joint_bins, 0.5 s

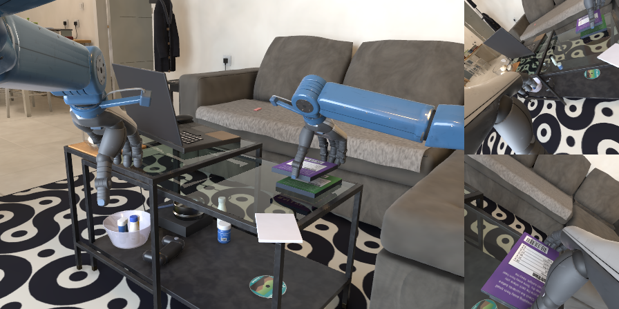R joints 11 25 -11 93 -11 -98 97, 660 -506 523, 10 0 -99, -1 -100 0, 136, tips 22 -27 168, 30 161 170, 6 161 171, -18 161 166, -39 147 146. L joints 60 37 -80 86 70 -42 -5, 779 98 613, 0 0 -100, -61 79 -1, 136, tips 22 40 161, 30 -172 161, 6 -172 162, -18 -173 156, -40 -168 130. Torso joints 247. Camera 85 573 934, 61 -74 -30, -77 -64 2

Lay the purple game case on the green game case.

121 127 130 124 127 137 131 255 127 128 128 128 128 128 127 128 128 129 128 128 128 128 128 128 128 128 128 128 128 128 255 128 128 128 128 128 128 128 128 128 128 128 128 128 128 128 128
